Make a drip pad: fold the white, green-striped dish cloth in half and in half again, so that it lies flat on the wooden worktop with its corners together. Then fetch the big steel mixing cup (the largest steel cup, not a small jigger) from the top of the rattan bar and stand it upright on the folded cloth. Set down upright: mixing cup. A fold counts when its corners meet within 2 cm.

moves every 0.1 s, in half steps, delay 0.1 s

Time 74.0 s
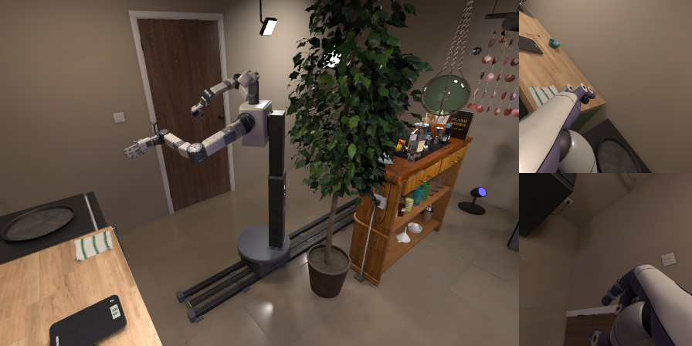C526 R375636771494596529402499481020t515522624i515572626m506543574r490541565l479539559e454574824 L304636620402520492492501600096t515536607i521371607m504370608r488369605l469375584e410640598

B492491500
B489487500
B486483500
B483480500
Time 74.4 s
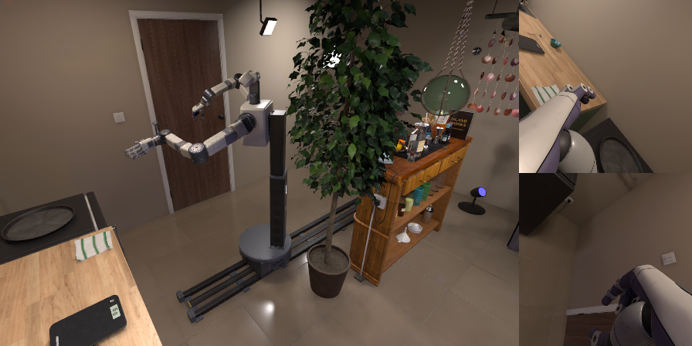C526 R378636772494596529402500481020t515522624i515572626m506543574r490541565l479539559e458574826 L307637622402520492492500600096t515536607i521371607m504370608r488369605l469375584e414640601

B480477500
B478474500
B476471500
B473468500
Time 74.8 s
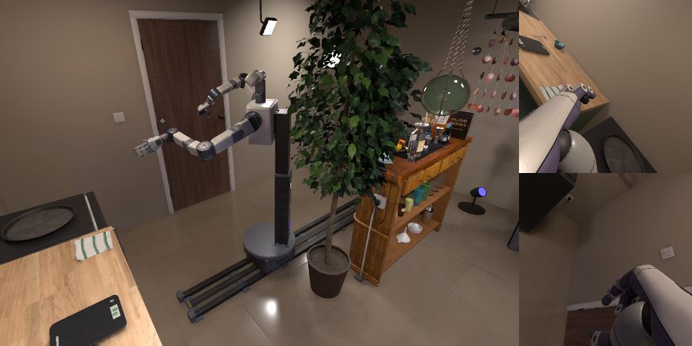C526 R388636780494596529402500481020t515522624i515572626m506543574r490541565l479539559e468574834 L317637629402520492492500600096t515536607i521371607m504370608r488369605l469375584e424640608

B471465500
B468462500
B466460500
B464457500
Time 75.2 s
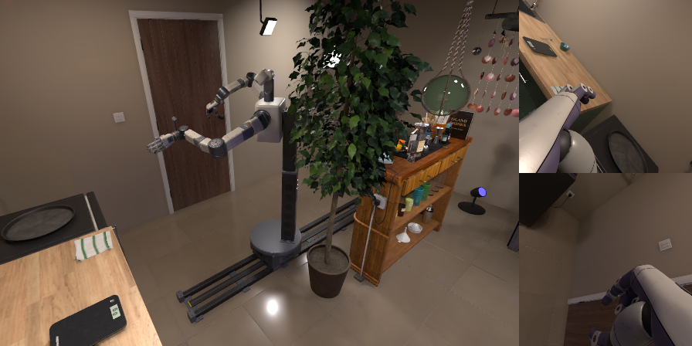C526 R403637792494596529402500481020t515522624i515572626m506543574r490541565l479539559e483574846 L332637641402520492492501600096t515536607i521371607m504370608r488369605l469375584e439640620

B462455500
B460453500
B459451500
B457449500
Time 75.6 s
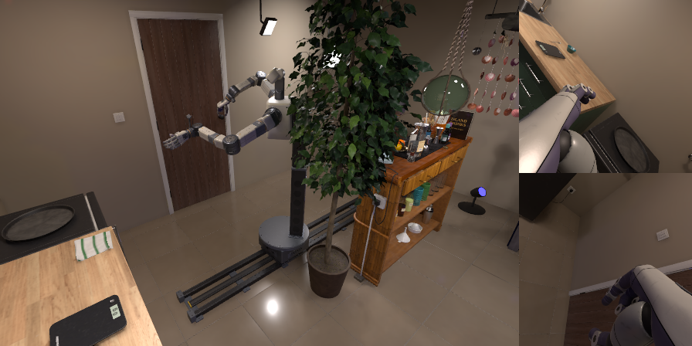C526 R423636807494596529402500481020t515522624i515572626m506543574r490541565l479539559e502574861 L352637656402520492492501600096t515536607i521371607m504370608r488369605l469375584e459640635

B456448500
B455446500
B453444500
B451443500
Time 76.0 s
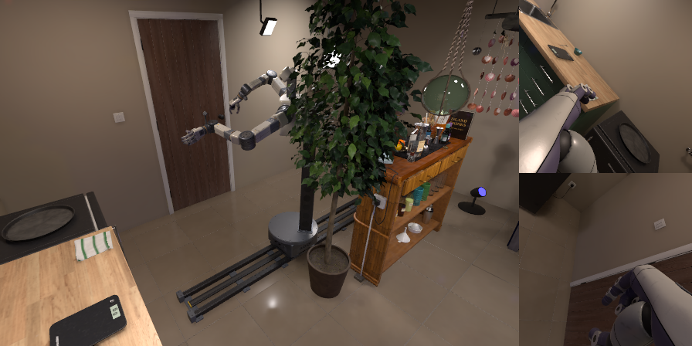C526 R446636824494596529402500481020t515522624i515572626m506543574r490541565l479539559e525574878 L375637674402520492492501600096t515536607i521371607m504370608r488369605l469375584e481640652

B451442500
B451442500
B451442500
B450441500
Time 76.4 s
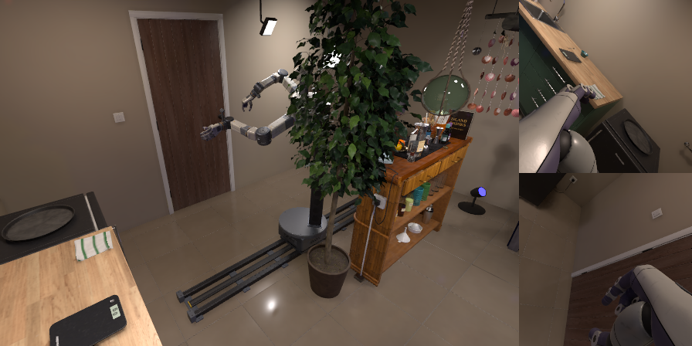C526 R468636841494596529402500481020t515522624i515572626m506543574r490541565l479539559e551574897 L397637691402520492492501600096t515536607i521371607m504370608r488369605l469375584e507640672

B450440500
B449440500
B450441500
B451441500
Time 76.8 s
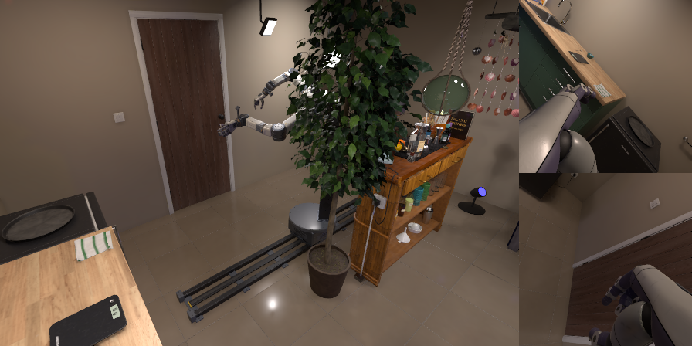C526 R497636864494596529402500481020t515522624i515572626m506543574r490541565l479539559e577574917 L426637713402520492492501600096t515536607i521371607m504370608r488369605l469375584e533640692

B452443500
B452444500
B453444500
B453444500
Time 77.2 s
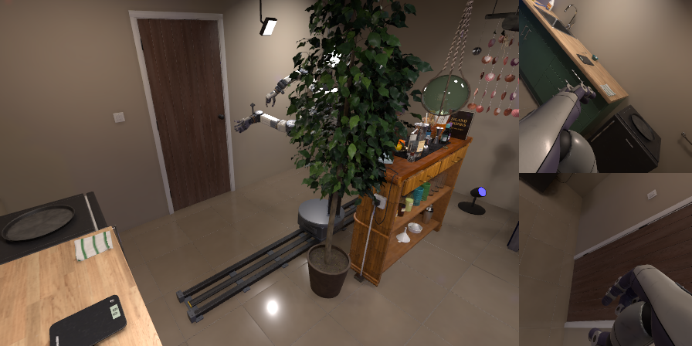C526 R520636881494596529402500481020t515522624i515572626m506543574r490541565l479539559e603574937 L449637731402520492492501600096t515536607i521371607m504370608r488369605l469375584e559640711

B454446500
B456449500
B458450500
B460451500
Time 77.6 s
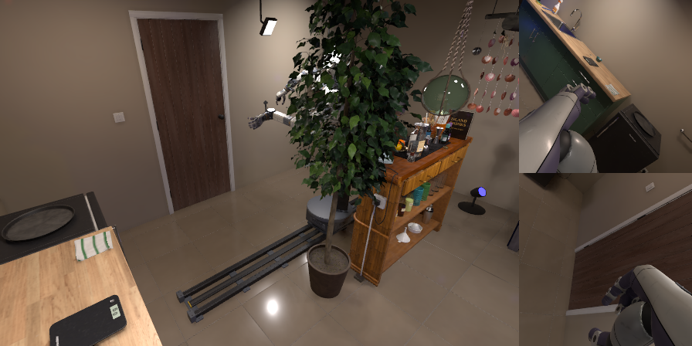C526 R548636902494596529402499481020t515522624i515572626m506543574r490541565l479539559e627574955 L477636751402520492492501600096t515536607i521371607m504370608r488369605l469375584e583640729

B461454500
B463457500
B465459500
B467461500
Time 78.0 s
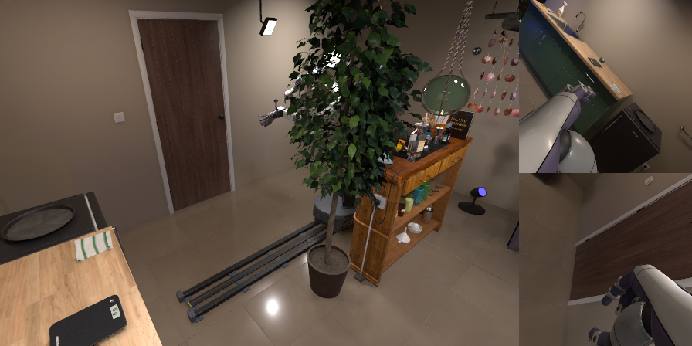C526 R568636917494596529402500481020t515522624i515572626m506543574r490541565l479539559e647574971 L497637767402520492492501600096t515536607i521371607m504370608r488369605l469375584e603640745

B470464500
B471466500
B474469500
B477472500
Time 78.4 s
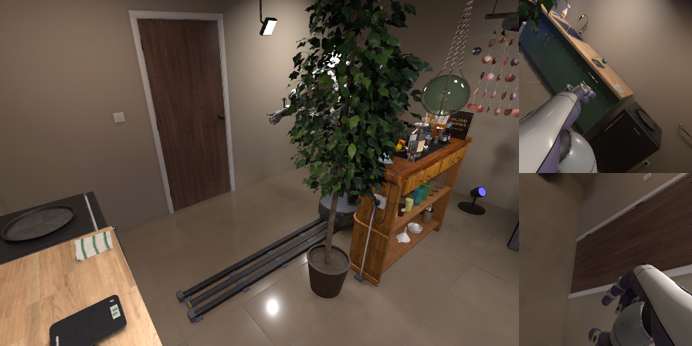C526 R582636928494596529402500481020t515522624i515572626m506543574r490541565l479539559e663574983 L511637778402520492492501600096t515536607i521371607m504370608r488369605l469375584e620640757

B479475500
B481478500
B485482500
B488485500
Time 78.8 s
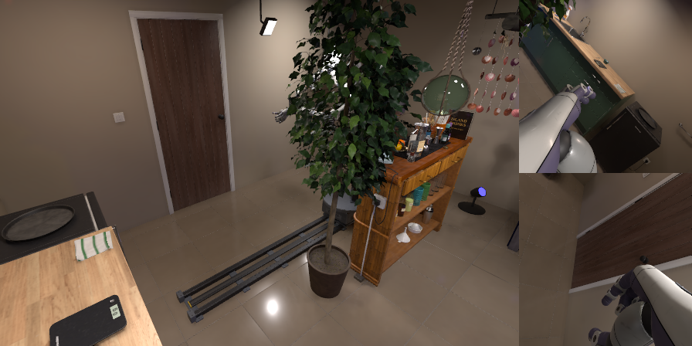C526 R594636938494596529402500481020t515522624i515572626m506543574r490541565l479539559e675574992 L524637787402520492492501600096t515536607i521371607m504370608r488369605l469375584e631640766

B491489500
B493493500
B496496500
B498497500
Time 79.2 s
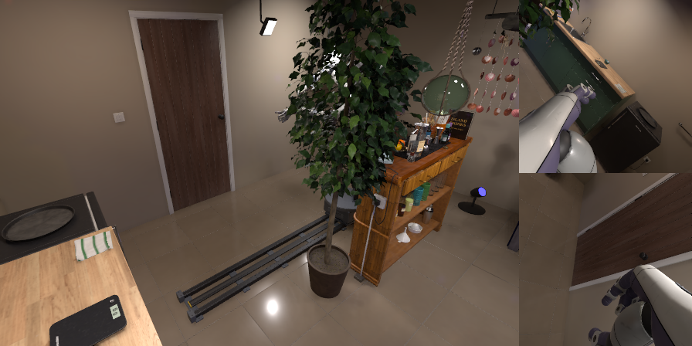C526 R601636942494596529402500481020t515522624i515572626m506543574r490541565l479539559e680574996 L530637792402520492492501600096t515536607i521371607m504370608r488369605l469375584e636640770

B496495502
B490489504
B484481507
B478473509
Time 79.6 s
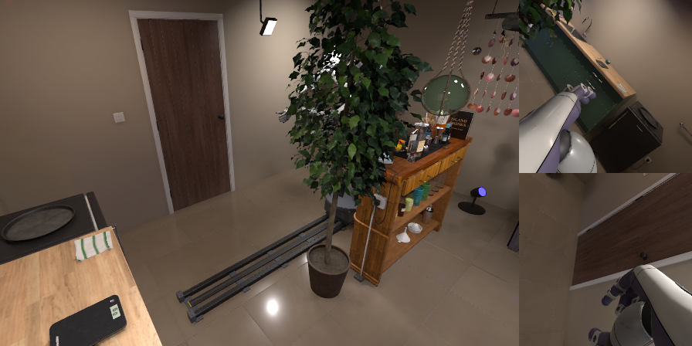C526 R601637943494596529402500481020t515522624i515572626m506543574r490541565l479539559e682574997 L531637792403520491491500600096t515536607i521371607m504370608r488369605l469375584e639640771

B472468511
B466462513
B463458515
B459454517
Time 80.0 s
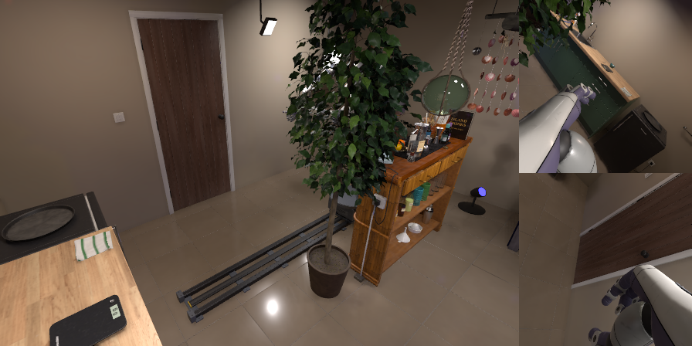C526 R614636950493596529403500478020t515522624i515572626m506543574r490541565l479539559e692574999 L549637797403520488488501599096t515536607i521371607m504370608r488369605l469375584e656640779

B455452517
B452450518
B451449519
B450450519
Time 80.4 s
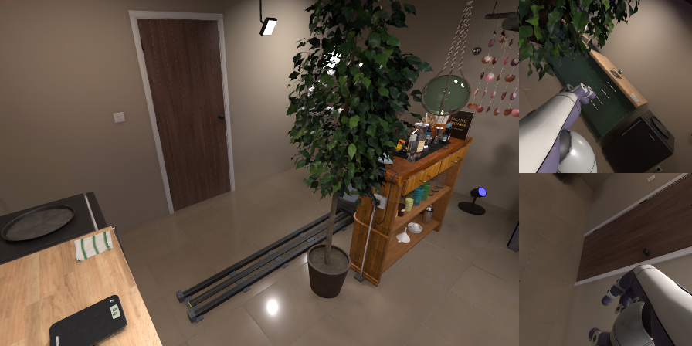C526 R633637960492596528404500473020t515522624i515572626m506543574r490541565l479539559e708574999 L576637804404520483483500599096t515536607i521371607m504370608r488369605l469375584e684640792

B448451519
B450454518
B453456518
B456460516
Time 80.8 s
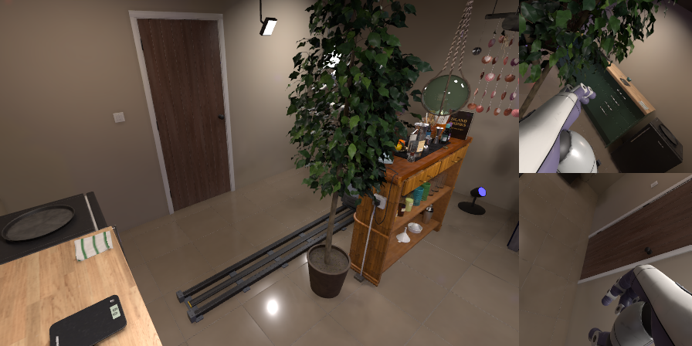C526 R652636970490596528405500468020t515522624i515572626m506543574r490541565l479539559e726574999 L602637811404520478478501598096t515536607i521371607m504370608r488369605l469375584e714640805

B459465514
B463469513
B468474511
B474480509
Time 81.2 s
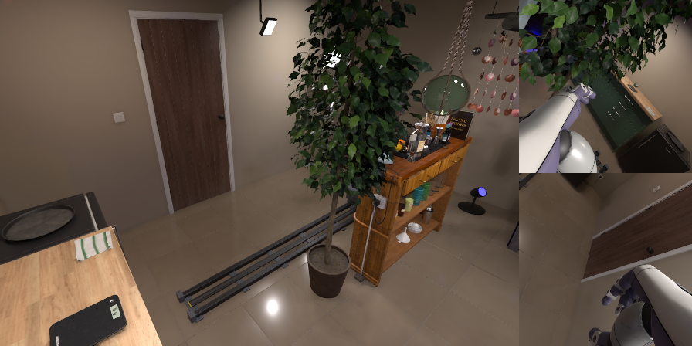C526 R671636980489596527407500463020t515522624i515572626m506543574r490541565l479539559e739574999 L630636819406520474473501596096t515536607i521371607m504370608r488369605l469375584e738640817

B482485506
B489491504
hold
hold
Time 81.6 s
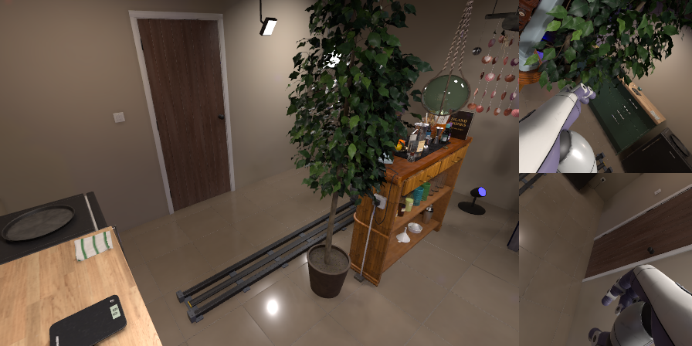C526 R680636983488596527408499461020t515522624i515572626m506543574r490541565l479539559e746574999 L642636822406520472471501596096t515536607i521371607m504370608r488369605l469375584e750640822

hold
hold
hold
hold
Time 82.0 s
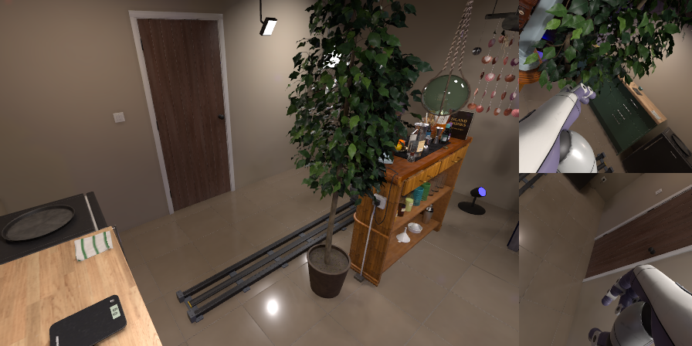C526 R679637982488596527408500461020t515522624i515572626m506543574r490541565l479539559e746574999 L641637820406520472471500596096t515536607i521371607m504370608r488369605l469375584e750640822

hold
hold
hold
hold
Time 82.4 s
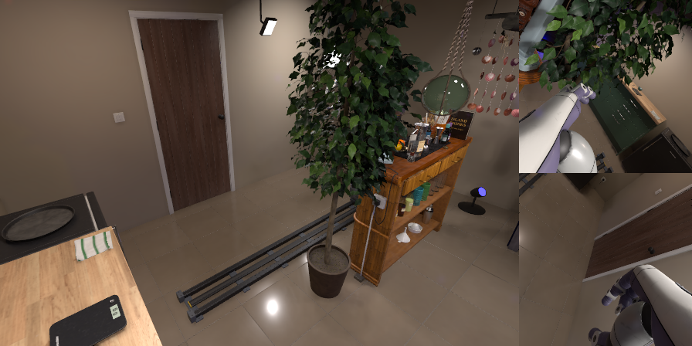C526 R679636983488596527408500461020t515522624i515572626m506543574r490541565l479539559e746574999 L641637821406520472471501596096t515536607i521371607m504370608r488369605l469375584e750640822

hold
L526502508500492500500t500496504i500507506m500507506r500507506l502507507e505516502
L553504513500484500500t500488510i500512510m500512510r500512510l502510511e510536506
L583510520500474500500t500488509m500512510r500512509l502505506e515556513
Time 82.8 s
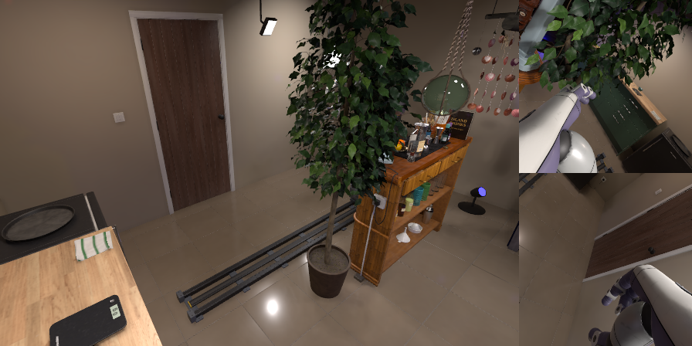C526 R679636983488596527408500461020t515522624i515572626m506543574r490541565l479539559e746574999 L642637821407520470470501595096t515535607i521372608m504371609r488371606l470377586e750641822

L598510520500466500500t500491506i500504503m500505504r500505504l500503503e515564517
L597512518500466500500t500498502i500499500r500503502e512560521
L586510512500470500500t500503498i500502501m500501500e513558523
L573508514499474503500t500506496i500503502m500502501e512572539
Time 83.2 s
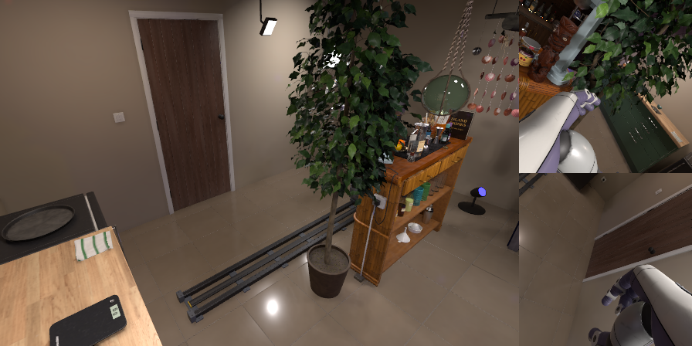C526 R679636983488596527408500461020t515522624i515572626m506543574r490541565l479539559e746574999 L658638824413521455454501589096t515524617i521381616m504381618r488381614l472385594e753652825

L582510514499472503500t500499500e516622581
L603514511500464500500e525654621
L623520503500456500500e534646637
L633520501500450500500t500497501i500502501m500502501e538614630
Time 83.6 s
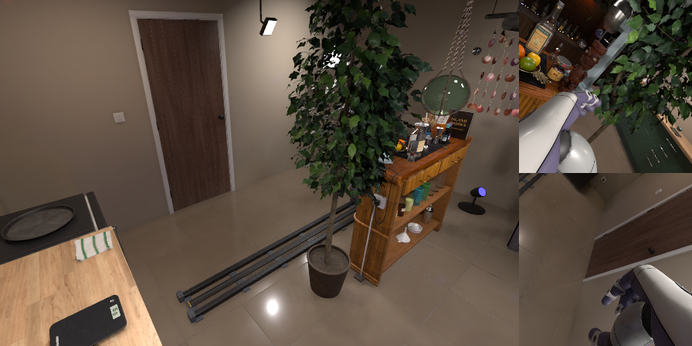C526 R679637983488596527408500461020t515522624i515572626m506543574r490541565l479539559e746574999 L676640826424520438437500578096t515525616i521384618m504383619r488383615l471386595e756672838

L632520499498450501500t500491504i500506503m500504501e541584613
L629520496498452501500t500500501i500499500m500499500e541568609
L627522492498452501500i500498499e542558611
L625522489500450500500t500504498m500498499e540546607
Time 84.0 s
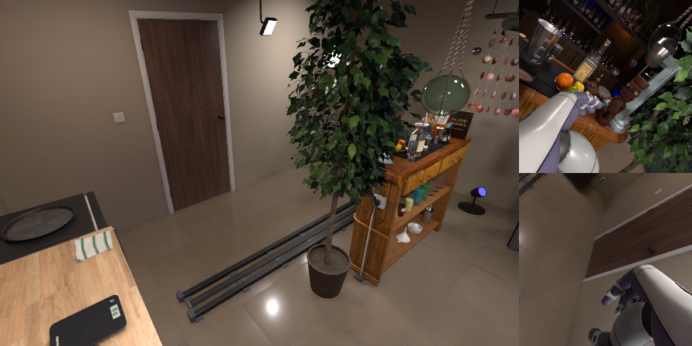C526 R679636983488596527408500461020t515522624i515572626m506543574r490541565l479539559e746574999 L703644825446520418416500555096t515519619i521387619m504385620r488383615l471386595e764691860

L626522484500450500500e539534595
L624522481498450501500e538524562
L623522474498452501500e538518551
L622522468500456500500e541514531
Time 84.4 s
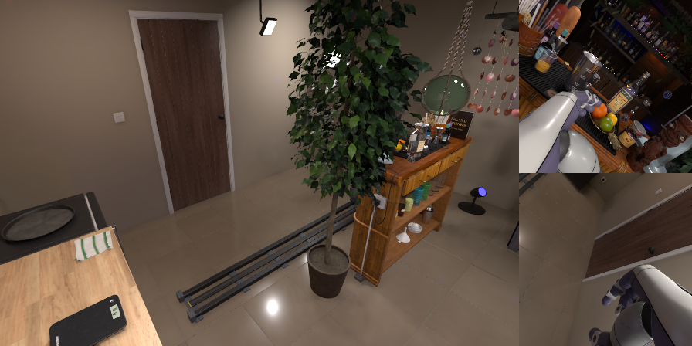C526 R679636983488596527408500461020t515522624i515572626m506543574r490541565l479539559e746574999 L728648822475520405403500526096t515522617i521384618m504383619r488383615l471386595e773698878

L622524464500458500500e546512522
L621524460500460500500e542510522
L619526457500462500500e540510514
L616526451500464500500
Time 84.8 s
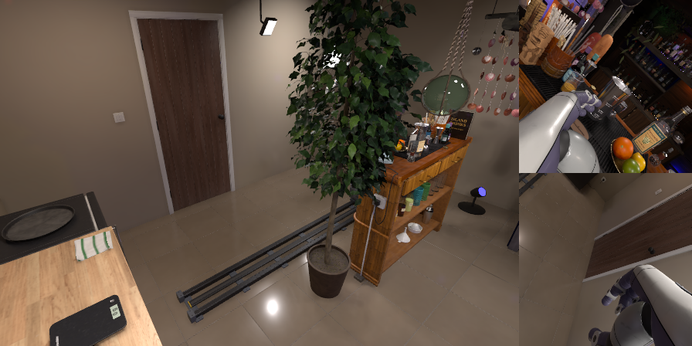C526 R679636983488596527408500461020t515522624i515572626m506543574r490541565l479539559e746574999 L753653815502520402400500498096t515522617i521384618m504383619r488383615l471386595e781701883

L615526448500464500500
L614524441500464500500e524502495
L610526438500466500500e513500496
L609526437500466500500e515500480
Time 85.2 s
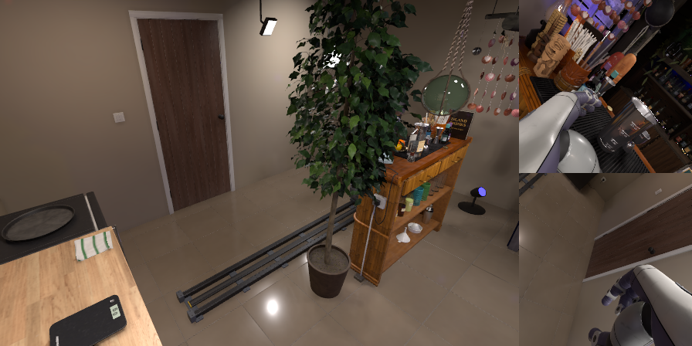C526 R679636983488596527408500461020t515522624i515572626m506543574r490541565l479539559e746574999 L776658805525520405403500474096t515522617i521384618m504383619r488383615l471386595e789702882

L598526440500470500500e519498465
L579520447500474500500e515496462
L553516462501482502500
L524506482
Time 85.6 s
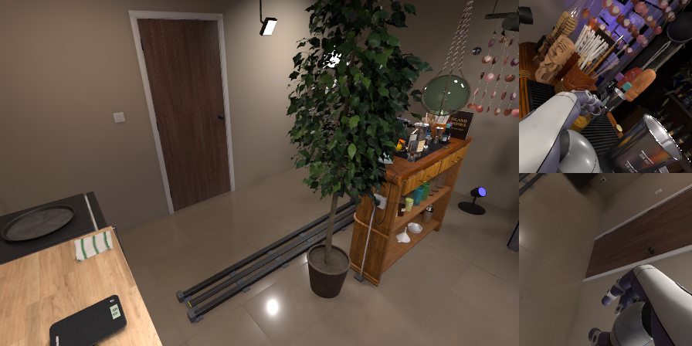C526 R679636983488596527408500461020t515522624i515572626m506543574r490541565l479539559e746574999 L796662793544519412411500455096t515522617i521384618m504383619r488383615l471386595e792702877

hold
hold
hold
L501504488
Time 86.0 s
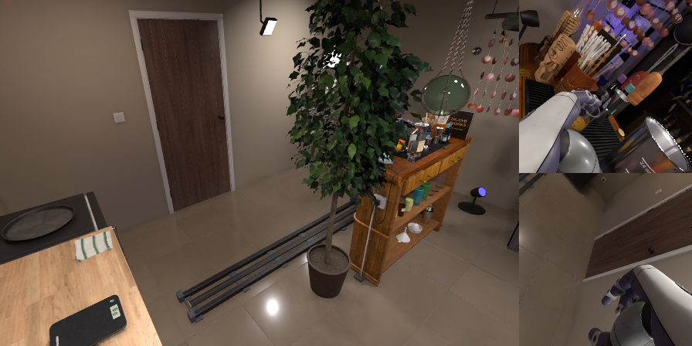C526 R679636983488596527408500461020t515522624i515572626m506543574r490541565l479539559e746574999 L799663791547520414412500452096t515522617i521384618m504383619r488383615l471386595e792701875

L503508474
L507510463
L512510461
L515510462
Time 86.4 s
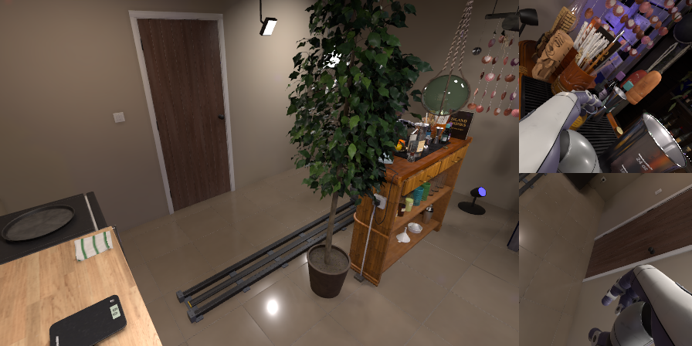C526 R679636983488596527408500461020t515522624i515572626m506543574r490541565l479539559e746574999 L800664787547520414412500452096t515522617i521384618m504383619r488383615l471386595e792701873

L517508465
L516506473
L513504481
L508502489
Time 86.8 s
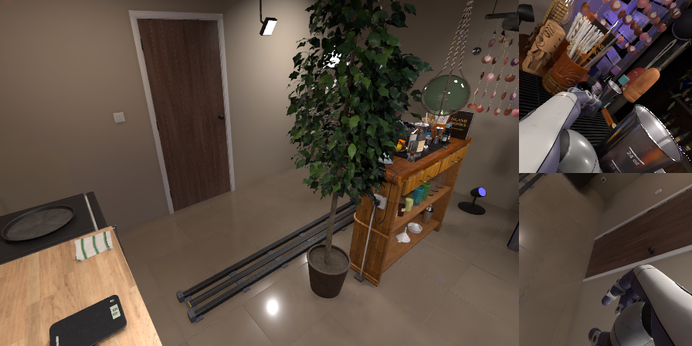C526 R679636983488596527408500461020t515522624i515572626m506543574r490541565l479539559e746574999 L803666780547520414412500452096t515522617i521384618m504383619r488383615l471386595e792700870

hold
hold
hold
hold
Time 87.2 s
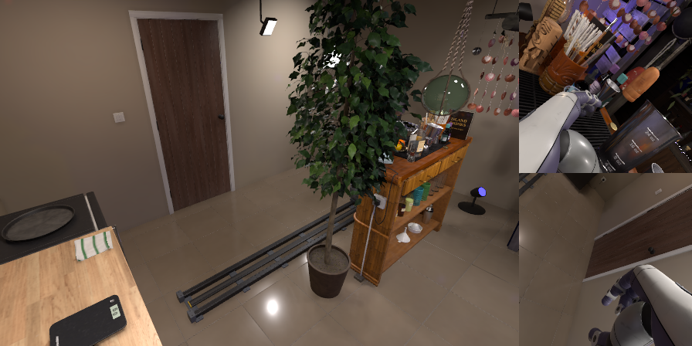C526 R679636983488596527408500461020t515522624i515572626m506543574r490541565l479539559e746574999 L804666779547520414412500452096t515522617i521384618m504383619r488383615l471386595e793700869

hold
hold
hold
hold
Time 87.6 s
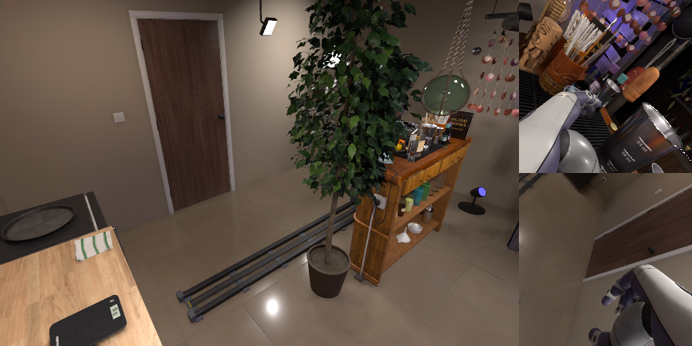C526 R679636983488596527408500461020t515522624i515572626m506543574r490541565l479539559e746574999 L804666779547520414412500452096t515522617i521384618m504383619r488383615l471386595e793700869

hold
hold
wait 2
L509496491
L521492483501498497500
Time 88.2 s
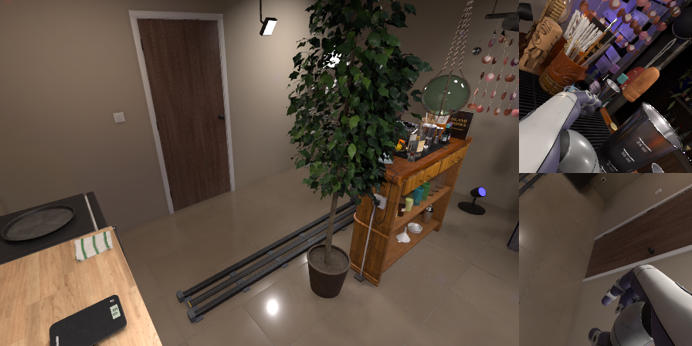C526 R679636983488596527408500461020t515522624i515572626m506543574r490541565l479539559e746574999 L804666779547520414412500452096t515522617i521384618m504383619r488383615l471386595e793700869

L532490474501494497500e497494479
L535490470500492500500e482494482
L535492468500492500500e483492477
L535494466500494500500
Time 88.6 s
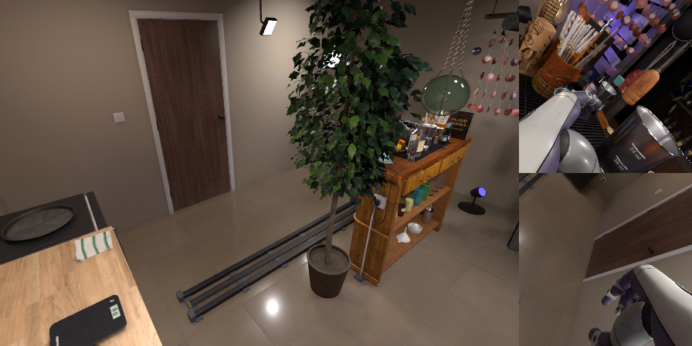C526 R679636983488596527408500461020t515522624i515572626m506543574r490541565l479539559e746574999 L808665776549520415414501450096t515522617i521384618m504383619r488383615l471386595e792699866

L531498463500496500500
L530500461
L529504459
L528508460
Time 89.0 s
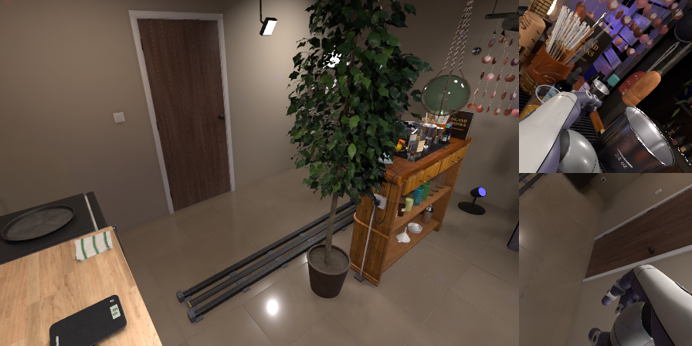C526 R679636983488596527408500461020t515522624i515572626m506543574r490541565l479539559e746574999 L816664768553520417416501446096t515522617i521384618m504383619r488383615l471386595e792697860

L525510459
L522512463
L518510469
L514508478
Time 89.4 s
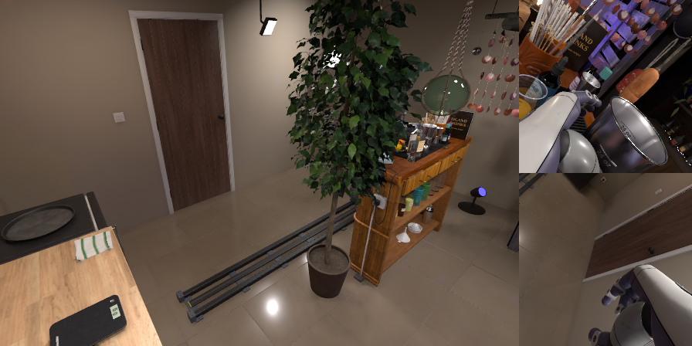C526 R679636983488596527408500461020t515522624i515572626m506543574r490541565l479539559e746574999 L820665761553520417416501446096t515522617i521384618m504383619r488383615l471386595e793696855

L507504488
hold
hold
hold
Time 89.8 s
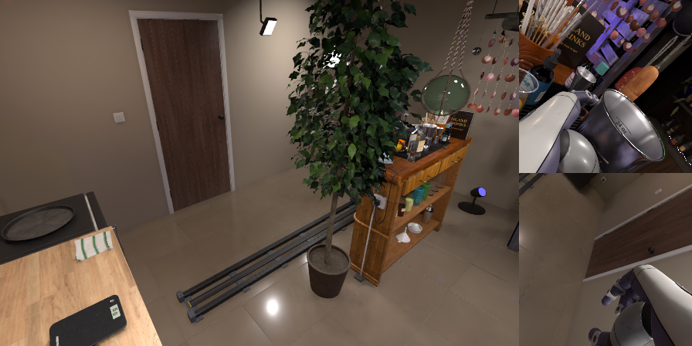C526 R679636983488596527408500461020t515522624i515572626m506543574r490541565l479539559e746574999 L823667757553520417416501446096t515522617i521384618m504383619r488383615l471386595e794695854

L501502497
L504502494t500496503i500504503m500504503r500505503l500505504
L504502494
Lt500496502i500505503m500504503r500504503l500505504
Lt500497501i500506503m500505503r500504503l500504503
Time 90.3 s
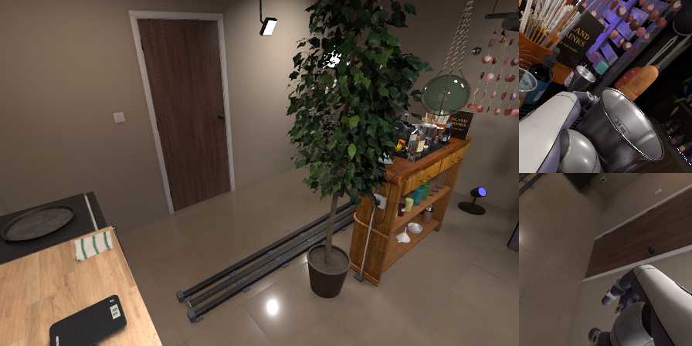C526 R679636983488596527408500461020t515522624i515572626m506543574r490541565l479539559e746574999 L823667756553520417416500446096t515520619i521387620m504386621r488387618l471389598e794695853

Lt500494503i500505503m500505503r500505503l501507505
Lt500496503i500504503m500505503r500506502l501507504
Lt500496502m500505501r500506501
Lt500494502i501500500m500505501r500505501l500501501
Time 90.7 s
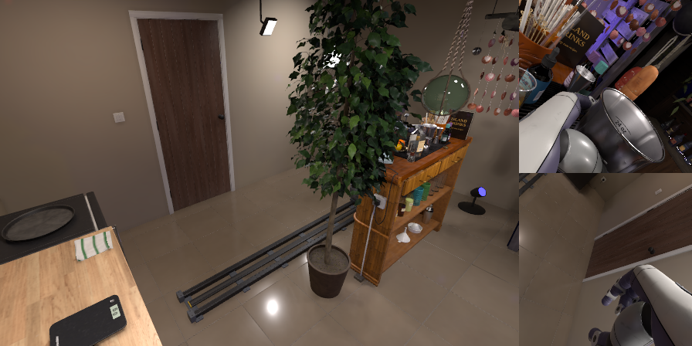C526 R679636983488596527408500461020t515522624i515572626m506543574r490541565l479539559e746574999 L823667756553520417416500446096t515515622i521392623m504392625r488392621l472397603e794695853

Lt500499500i500498499m500505500r500506500l500499500
Li500498499m500506500r500506500
Lm500505500r500505500l500501501
Lm500506500r500506500l500504502
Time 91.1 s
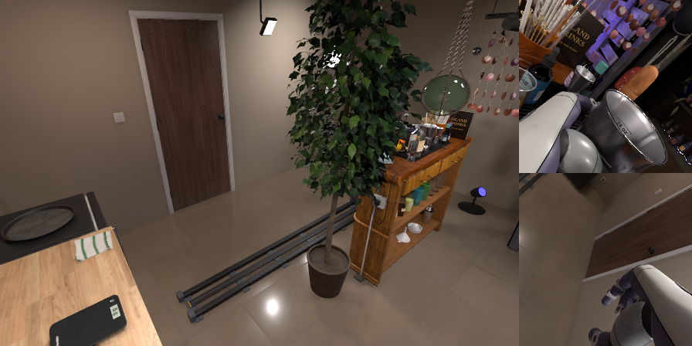C526 R679636983488596527408500461020t515522624i515572626m506543574r490541565l479539559e746574999 L823667756553520417416500447096t515513622i521394624m504399625r488400621l472398603e794695853

Lm500506500r500506500
Lm500505500r500505500
Lm500505500r499505500l500497499
Lm500505500r500501500
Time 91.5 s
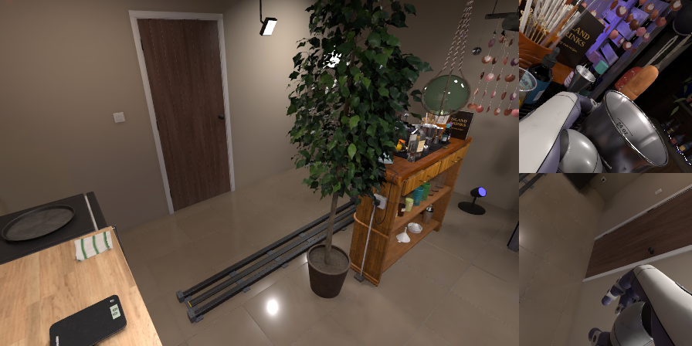C526 R679636983488596527408500461020t515522624i515572626m506543574r490541565l479539559e746574999 L823667756553520417416500447096t515514622i521395624m504405625r488406621l472401605e794695853

Lt500486503i500504501m500501500r500499500l500505502
Lt500473505i500510503m500503500
Lt501464504i500514504m500507500r500500501
Lt501465502i500515503m500510499r500502500
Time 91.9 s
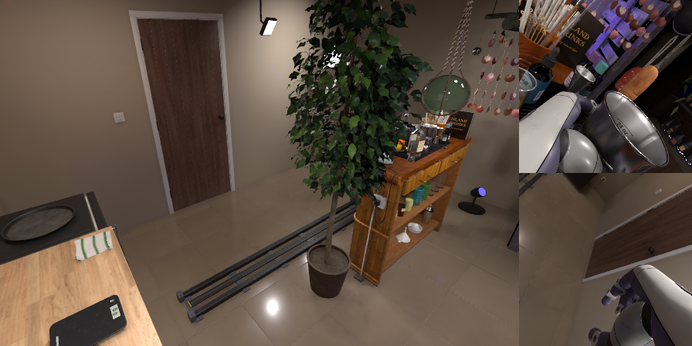C526 R679636983488596527408500461020t515522624i515572626m506543574r490541565l479539559e746574999 L823667756552520417415501447092t515509623i521398625m504406625r488406621l473407608e794695853

Lt500468502m500512499r500505500
hold
Lr500506501
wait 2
L498480505
L493462512e500498491
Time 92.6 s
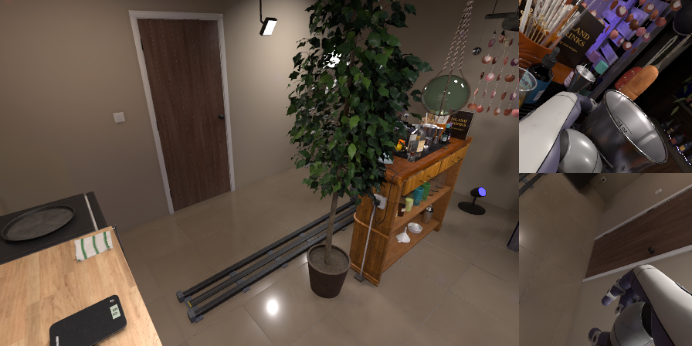C526 R679636983488596527408500461020t515522624i515572626m506543574r490541565l479539559e746574999 L823667756553520417416501447088t515506624i521400626m504405625r487406622l473409608e794695853

L480448532e496502502
L466452554500504500500e493508519
L451464579500506500500e488516544
L442476596500508500500e487524561
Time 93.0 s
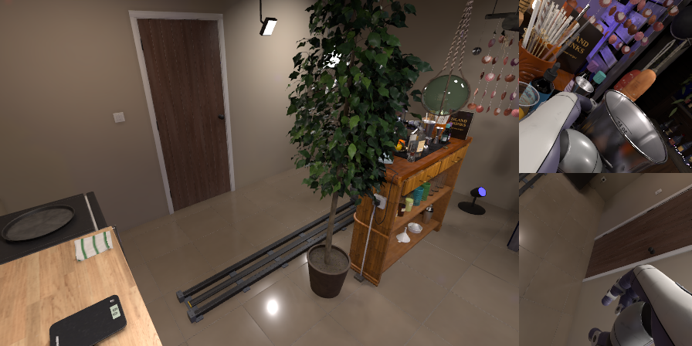C526 R679636983488596527408500461020t515522624i515572626m506543574r490541565l479539559e746574999 L820659761552520417415501447088t515506624i520400626m504405625r487406622l473409608e793695854

L435488606500508500500e485524571
L431492606499510498500e488522577
L428496601499518498500e493520583
L426500595500526500500t499470502r500505500e502518588
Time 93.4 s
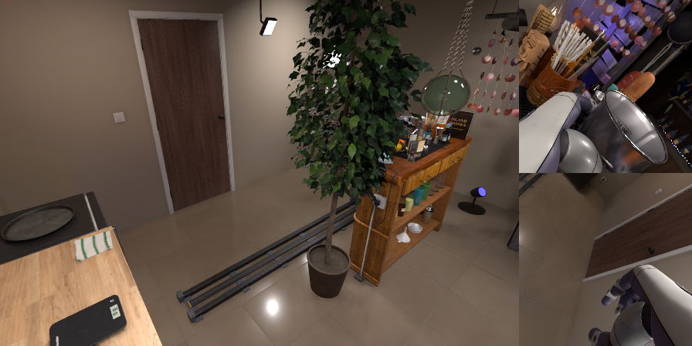C526 R679636983488596527408500461020t515522624i515572626m506543574r490541565l479539559e746574999 L807656781547520414412501453088t515506624i520400626m504405625r487406622l473409608e791699867

L415500587500534500500e506514586
L406500578500536500500e504508578
L399500566498538501500e502504561
L394500557498538501500e508502536
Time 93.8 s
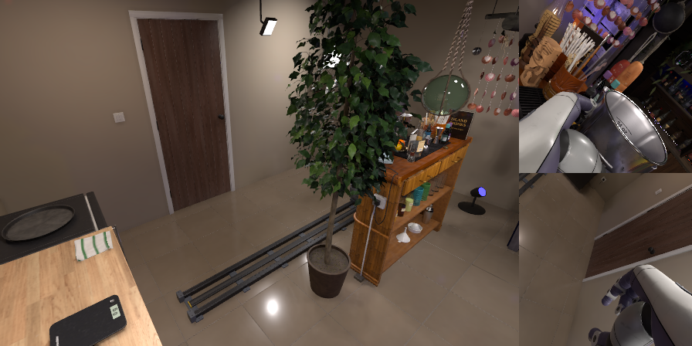C526 R679636983488596527408500461020t515522624i515572626m506543574r490541565l479539559e746574999 L793656796531520407405501469088t514506624i520400626m504405625r487406622l473408608e791702883

L390502548500538500500e509502514
L387502543499536498500e496500511
L385502537499536498500e489500501
L381500535500538500500t501471502i500512503m501513500e488498484
